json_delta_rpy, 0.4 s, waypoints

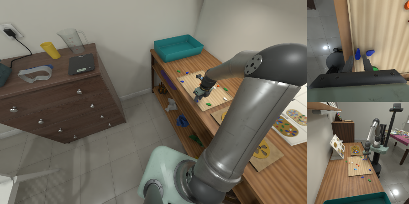R 530 42 35, 0 0 -100, 72 -69 0, 29. Base. Camera -1 177 640, 52 21 -82, 38 -93 0

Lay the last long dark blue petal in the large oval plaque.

{"arm": {"position": {"x": -0.4, "y": -0.1, "z": -9.0}, "grip": 0.21}, "base": {"forward": -0.1, "left": 0.0, "turn_left": 0.0}}
